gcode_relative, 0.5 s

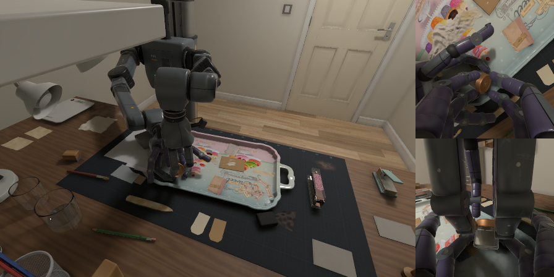R 793 458 34, 63 74 -24, 76 -65 0, 151, tips 22 -100 172, 22 94 173, -22 20 170, -22 -20 174. L 793 453 62, 0 -2 -100, 71 70 -1, 17, tips 22 17 176, 22 -19 176, -22 -25 178, -22 18 176. Camera 1192 692 506, -76 -27 -59, -35 94 3

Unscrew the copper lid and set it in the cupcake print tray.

T1 G91 G1 X-0.1 Y0.1 Z0.0 A0.0 B0.0 C0.0 S150.7
T1 M100 (middle) 0.0 7.2 3.4
T1 M100 (ring) 0.0 -18.0 0.1
T2 G91 G1 X-0.1 Y0.1 Z0.0 A0.0 B0.0 C0.0 S15.5
T2 M100 (index) 0.0 0.2 0.0
T2 M100 (middle) 0.0 7.5 -1.8
